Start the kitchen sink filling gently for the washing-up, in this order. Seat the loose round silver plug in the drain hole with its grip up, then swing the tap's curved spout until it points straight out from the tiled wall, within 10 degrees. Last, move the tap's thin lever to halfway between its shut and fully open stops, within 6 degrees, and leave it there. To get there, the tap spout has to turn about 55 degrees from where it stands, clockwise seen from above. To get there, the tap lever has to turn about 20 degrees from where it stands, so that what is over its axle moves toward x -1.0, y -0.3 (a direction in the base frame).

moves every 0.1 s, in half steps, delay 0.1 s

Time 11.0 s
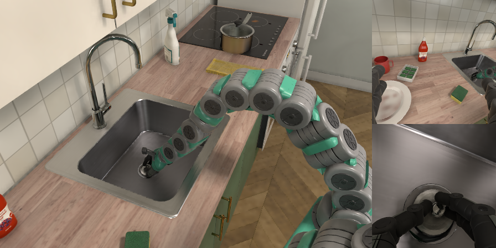C540 R456750473446577534516469594007t500490644i512509645m488519647e519639438 L466628285440529574576491565126t500575645i512426647m488426647e565597257

R502504500t500514493i500491496m500484495
R502496500
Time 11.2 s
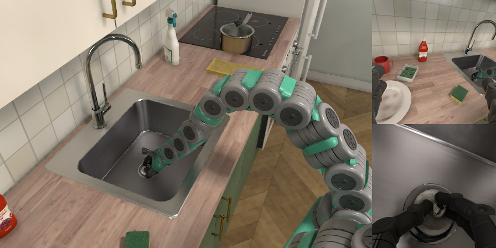C540 R456750473446577534516469594007t500490644i512509645m488519647e519639437 L466628285440529574576491565126t500575645i512426647m488426647e565597257

hold
Rt500512494i500496498m500485495
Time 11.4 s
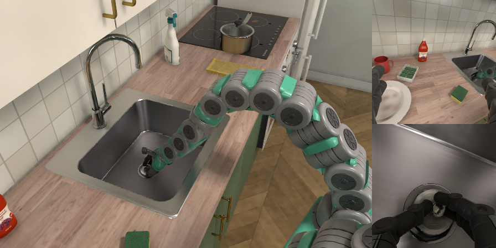C540 R456749473447577534516470594006t500490644i512507644m488519647e519639437 L466628285440529574576491565126t500575645i512426647m488426647e565597257

Rt500509496i500500501m500487496
R500498500
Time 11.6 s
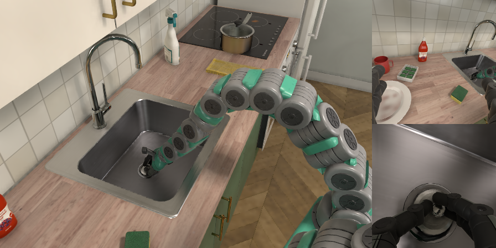C540 R456749473447578534516470594006t500490644i512507644m488520647e519639437 L466628285440529574576491565126t500575645i512426647m488426647e565597257

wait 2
Rt500505498m500493498
R500498500t500501500i500500499m500499500
R500496500t500499500i500501500m500501500
